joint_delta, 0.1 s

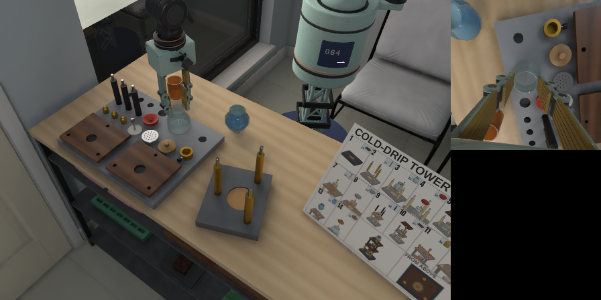R joints 47 46 105 0 29 92, 549 -565 942, 0 0 -100, 65 -76 0, 51. Torso joints 223. Base. Camera 1480 -336 1774, -67 -5 -74, -8 100 1

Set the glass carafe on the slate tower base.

R499491500500508501489 B500500500
